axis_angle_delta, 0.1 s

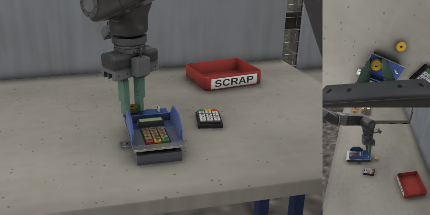R 625 75 54, 0 0 -100, 7 -100 0, 25. Base. Camera -78 519 390, 74 -55 -38, -60 -80 -1

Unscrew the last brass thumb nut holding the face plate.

position: 0.0 0.0 0.0; rotation: -0.25 0.65 -0.72 0.1; gripper: 4.0
